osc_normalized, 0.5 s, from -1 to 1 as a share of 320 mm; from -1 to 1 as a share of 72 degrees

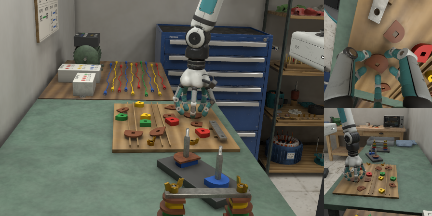R 437 -200 33, 0 0 -100, 88 -48 0, 63, tips 0 -40 147, 37 -12 147, 23 32 147, -23 32 147, -37 -12 146. Base. Camera 671 1071 451, -9 -95 -31, -100 9 4

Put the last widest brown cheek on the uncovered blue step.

[0.000, 0.000, -0.023, 0.000, 0.000, 0.000, 0.27, 0.000, 0.011, 0.000, -0.008, 0.003, 0.000, -0.008, -0.010, -0.003, 0.007, -0.010, -0.001, 0.010, 0.003, -0.002, 0.000, 0.000, 0.000]
